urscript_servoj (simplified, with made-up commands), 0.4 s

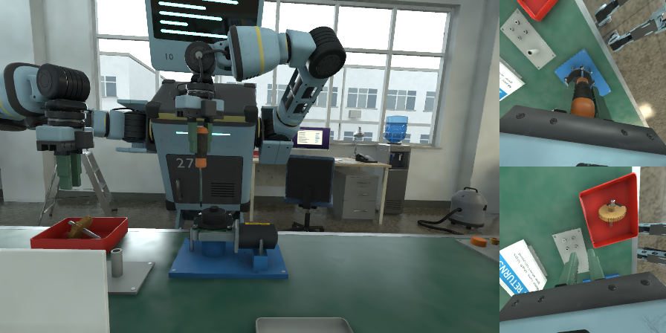R joints 127 56 -83 120 -80 99 -24, 434 -253 187, 1 0 -100, -100 2 -1, 19. L joints 160 17 -101 112 127 -79 129, 358 17 266, 0 0 -100, -66 75 0, 29. Torso joints 376. Base. Camera 995 107 318, -99 6 -15, 5 100 4
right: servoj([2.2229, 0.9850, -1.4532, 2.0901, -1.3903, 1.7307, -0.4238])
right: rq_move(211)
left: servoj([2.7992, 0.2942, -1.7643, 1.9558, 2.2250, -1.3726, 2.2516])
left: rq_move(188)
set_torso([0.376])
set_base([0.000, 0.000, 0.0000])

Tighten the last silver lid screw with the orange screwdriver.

left: servoj([2.7363, 0.2995, -1.7259, 1.9794, 2.1677, -1.3900, 2.2984])
left: rq_move(254)
